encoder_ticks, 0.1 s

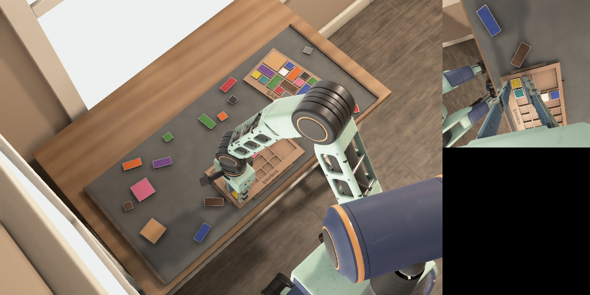R joints 1 24 18 130 -16 28 -60, 378 95 41, 0 0 -100, 100 0 0, 32. Torso joints 324. Base. Camera -90 438 1547, 36 -24 -90, -66 -75 -7
2059,2318,2254,3531,1870,2364,1362,32,324,0,0,2048

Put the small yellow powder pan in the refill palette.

2064,2308,2263,3526,1876,2378,1354,62,324,0,0,2048
